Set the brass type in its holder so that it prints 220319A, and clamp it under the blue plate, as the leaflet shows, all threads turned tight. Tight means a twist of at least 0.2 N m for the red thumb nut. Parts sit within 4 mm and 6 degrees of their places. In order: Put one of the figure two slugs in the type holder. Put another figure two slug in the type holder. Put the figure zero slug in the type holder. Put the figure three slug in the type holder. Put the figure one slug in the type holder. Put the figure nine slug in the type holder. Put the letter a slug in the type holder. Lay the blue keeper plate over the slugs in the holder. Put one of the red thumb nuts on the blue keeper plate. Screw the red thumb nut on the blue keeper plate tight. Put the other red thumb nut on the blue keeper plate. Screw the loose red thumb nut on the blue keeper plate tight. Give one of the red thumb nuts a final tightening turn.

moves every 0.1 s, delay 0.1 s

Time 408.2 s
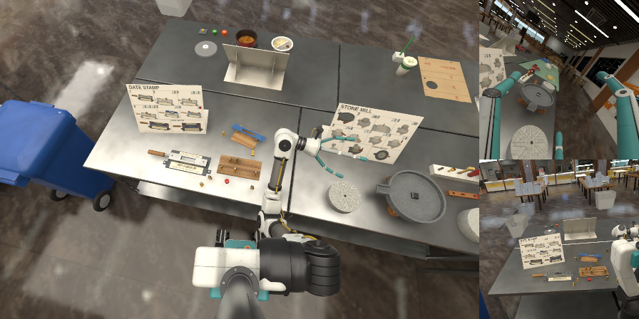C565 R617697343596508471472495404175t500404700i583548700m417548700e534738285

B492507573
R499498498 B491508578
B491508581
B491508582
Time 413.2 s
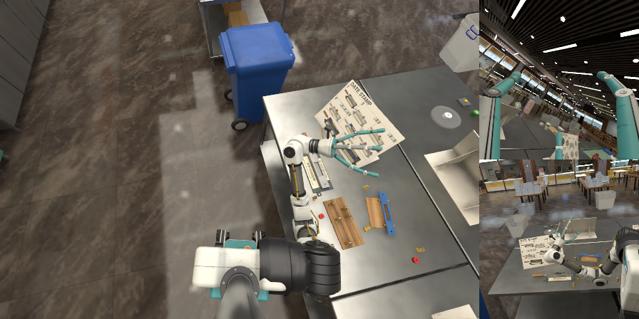C565 R624665334582455465460498408175t500404700i583548700m417548700e574740278

R482460489491506469500e572476478
R478463490491507468500e572470477
R474467490491507468500e571465476
R471471491491507467500e569459476
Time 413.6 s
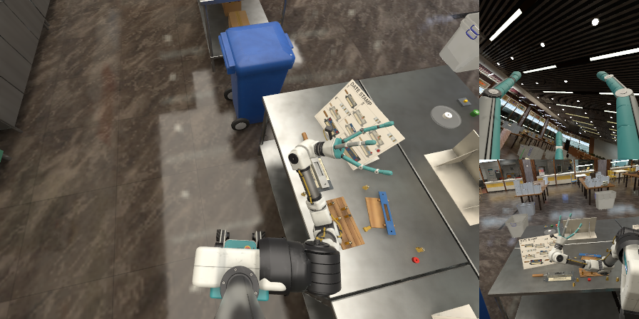C565 R618649331558426467454504411175t500404700i583548700m417548700e595734271

R469476492492506467500e566454475
R468481492492506466500e563449475
R467486492492506466500e559444475
R467492492492505467500e556441475
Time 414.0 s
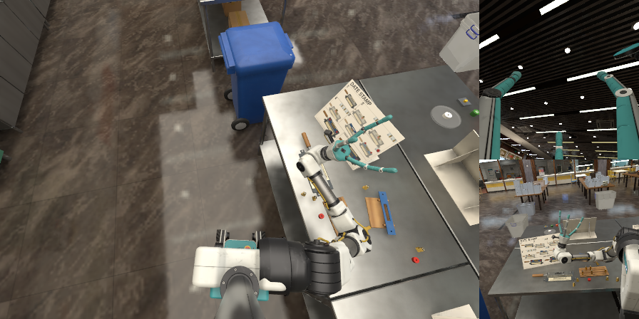C565 R608640330531409471451511414175t500404700i583548700m417548700e616721264

R468497492492505467500e551437476
R470503492492504468500e546435477
R472509492491504469500e540433478
R475514493491504470500e534434479
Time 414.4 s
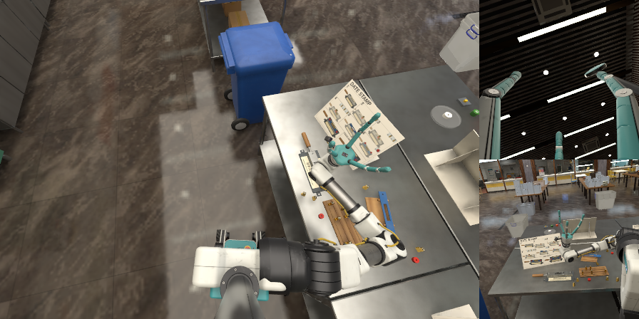C565 R594638328491402481452521415175t500404700i583548700m417548700e632702256

R478518493490504471500e529433481
R481521493490504472500e524433482
R484524492489504473500e519435485
R488525492489504475500e515436486
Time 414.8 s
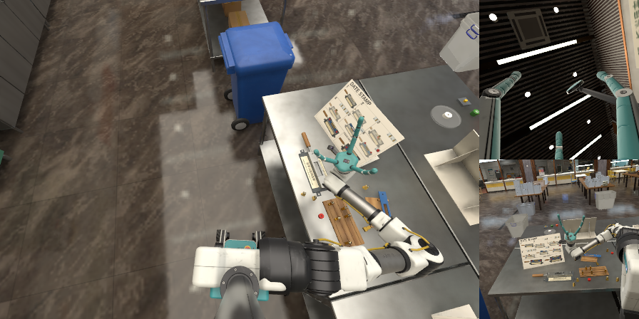C565 R585643327461408492456526414175t500404700i583548700m417548700e641682250

R491526491490503476500
R494525491490503478500
R496524490491503480500
R498522490492503482500
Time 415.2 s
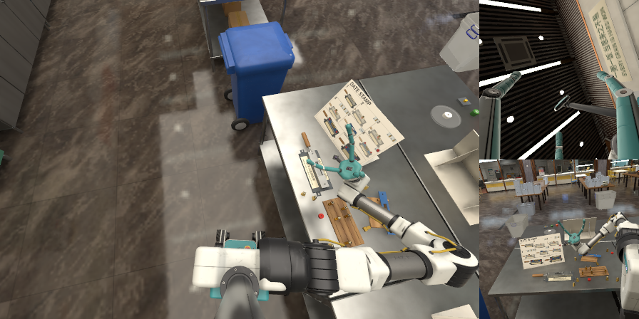C565 R580653326438422505459527413175t500404700i583548700m417548700e645662246

R499519489493502483500
R500516490494501485500
R500513491495501487500
R501511492496501490500
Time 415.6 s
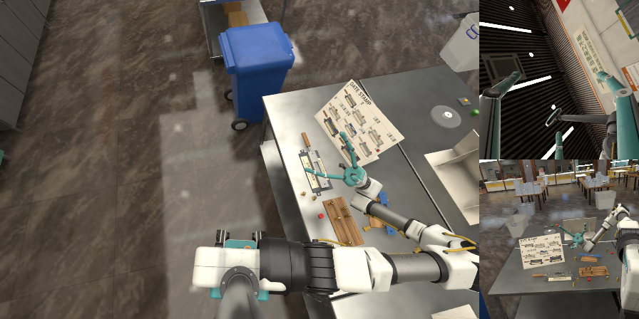C565 R579660324425435513462526411175t500404700i583548700m417548700e646648245

R501508493497501492500
R500506494497500494500
R500503496498500496500
R499501497
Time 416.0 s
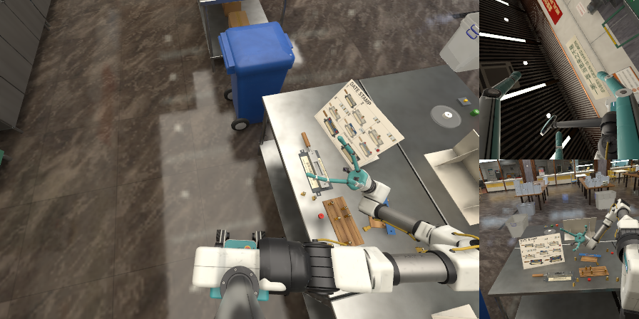C565 R579664322420443516463526411175t500404700i583548700m417548700e645640245

hold
hold
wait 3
R497498498
hold
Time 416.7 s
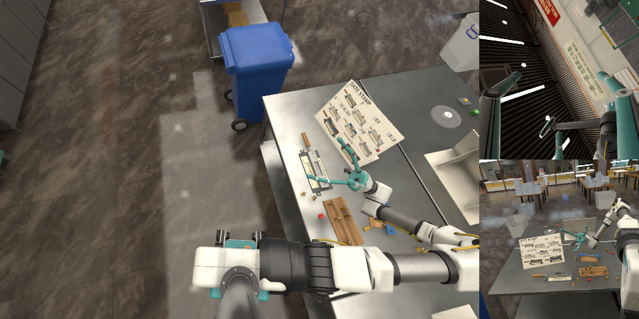C565 R580665322418445517464526410175t500404700i583548700m417548700e645639245

R497498498
hold
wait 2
R497499498500499499500
R494500497500497498500
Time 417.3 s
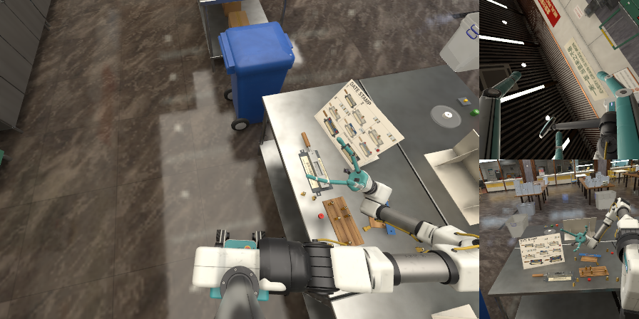C565 R579665321418445517464526410175t500404700i583548700m417548700e645638245

R489501495500494497500
R484503492500490495500
R479505488499486492500
R474509484499483488500
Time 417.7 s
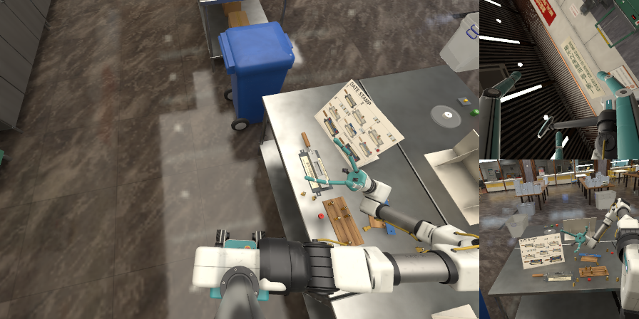C565 R577665320416447513469527409175t500404700i583548700m417548700e645639245

R471514481498480485500
R469519479498478481500e501511506
R469526477498476477500e501512508
R472533477498476473500
